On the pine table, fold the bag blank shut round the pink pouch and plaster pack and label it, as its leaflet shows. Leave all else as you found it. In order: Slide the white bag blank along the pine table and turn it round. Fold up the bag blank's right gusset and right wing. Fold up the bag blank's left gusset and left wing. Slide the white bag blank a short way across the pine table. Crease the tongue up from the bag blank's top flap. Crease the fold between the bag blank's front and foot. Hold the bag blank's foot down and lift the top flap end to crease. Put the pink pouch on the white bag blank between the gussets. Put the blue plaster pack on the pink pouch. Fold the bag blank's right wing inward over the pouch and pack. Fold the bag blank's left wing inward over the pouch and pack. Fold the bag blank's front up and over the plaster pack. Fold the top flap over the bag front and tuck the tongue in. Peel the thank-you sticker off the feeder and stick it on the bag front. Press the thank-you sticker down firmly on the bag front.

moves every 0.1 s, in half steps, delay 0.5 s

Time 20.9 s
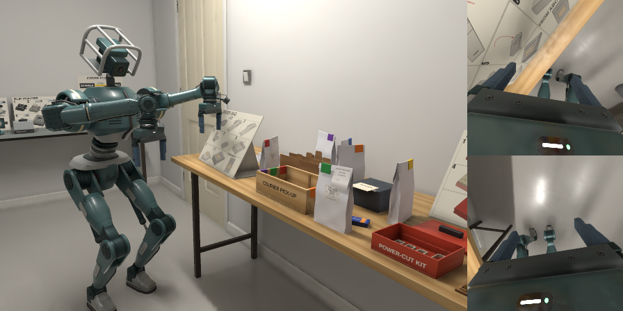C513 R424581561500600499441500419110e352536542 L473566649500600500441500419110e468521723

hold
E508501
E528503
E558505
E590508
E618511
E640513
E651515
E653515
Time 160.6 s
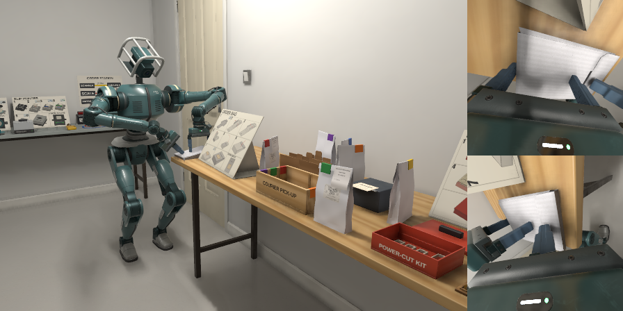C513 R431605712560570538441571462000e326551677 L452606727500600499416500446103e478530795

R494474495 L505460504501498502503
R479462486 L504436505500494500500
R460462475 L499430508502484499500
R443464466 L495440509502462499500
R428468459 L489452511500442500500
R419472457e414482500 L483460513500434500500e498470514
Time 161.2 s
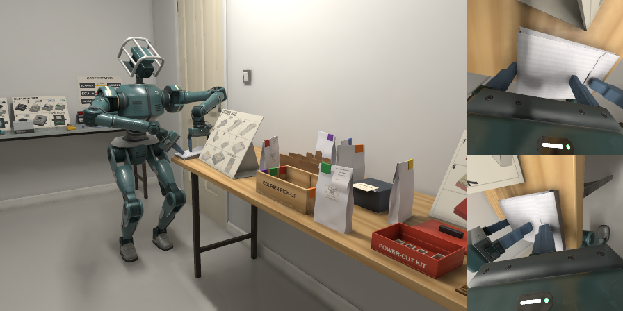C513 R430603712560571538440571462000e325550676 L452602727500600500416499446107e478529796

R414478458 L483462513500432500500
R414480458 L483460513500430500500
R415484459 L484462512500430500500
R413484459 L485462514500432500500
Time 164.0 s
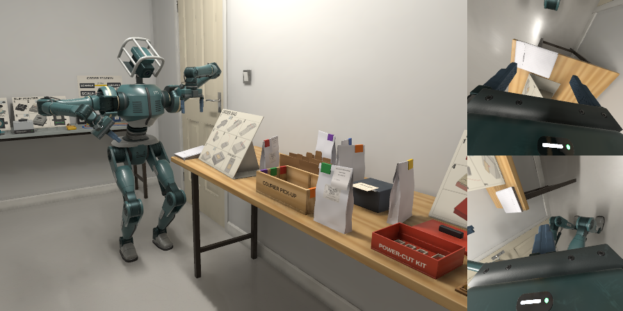C513 R357582676560571538440571462000e261540695 L442552739500600500568500573106e467493809

L499500498500496500500
hold
hold
hold
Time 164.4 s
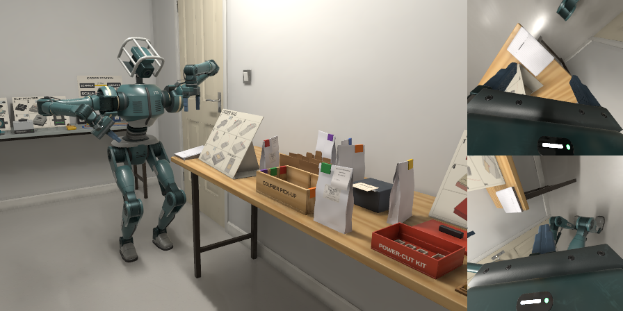C513 R357582676560571538440571462000e261540695 L442550739500600500540500592106e464489811

hold
hold
L500500503
hold
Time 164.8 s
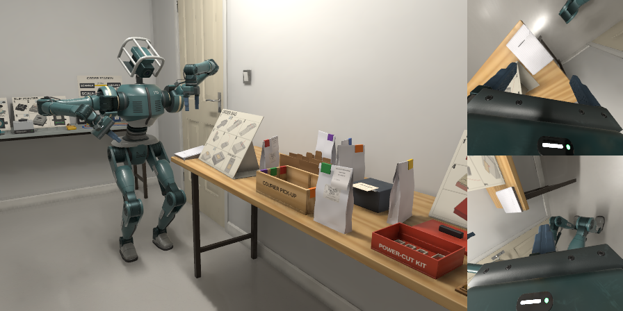C513 R357582676560571538440571462000e261540695 L442549739500600500536500593106e464489810

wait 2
B500499500
B501496501
B502492503
B503487505
B504483506
B505480507
B506476508
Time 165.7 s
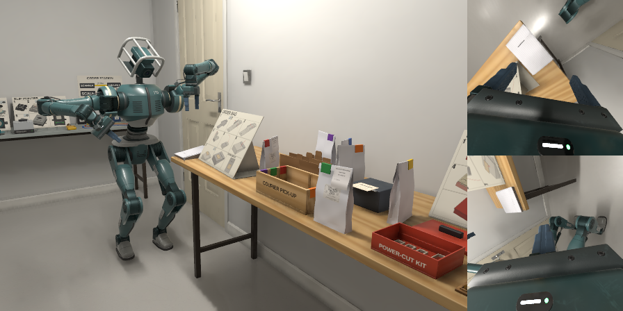C513 R357582676560571538440571462000e260540694 L441549739500600500536500593106e463489810

B506473509
B507471510
B508468511
B508465512
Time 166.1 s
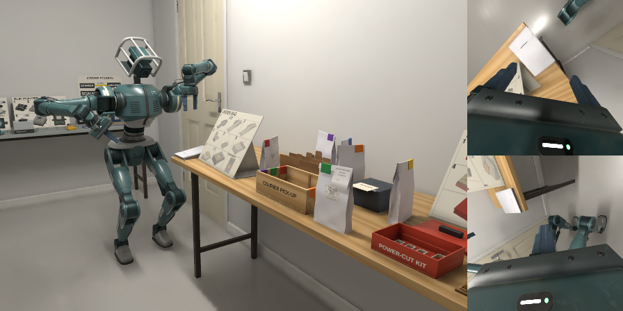C513 R355582671559571539441571461000e258540687 L438549735500600500535500594106e459489807

B508464512
B509463513
B509463513
B509463513
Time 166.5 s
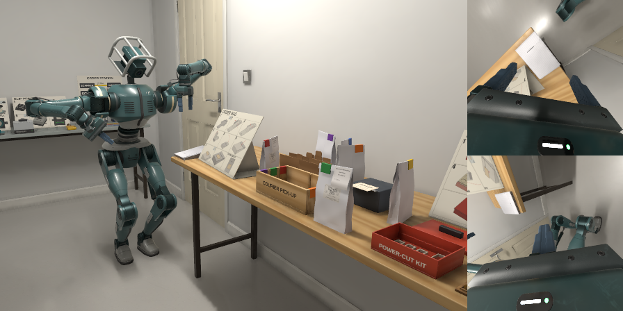C513 R350582661558571541442570459000e253540674 L431549727500600500532500595106e450489800

L500498500 B509463513
B509464512
B508465512
B508467511
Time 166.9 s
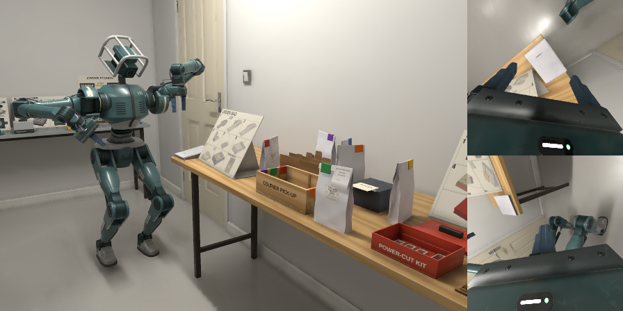C513 R345582649556571543444571457000e247540658 L424549719500600500528500596106e439489791

B507469511
B507472510
B506475509
B505479507
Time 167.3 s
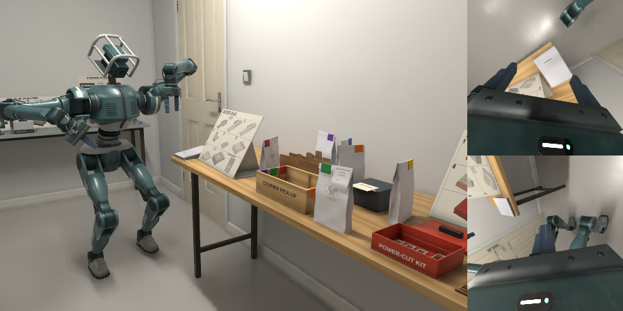C513 R341582636555571545445571455000e242540641 L417549709500600500525500597106e429489781

B504482506
B503486505
B502490503
B502494502
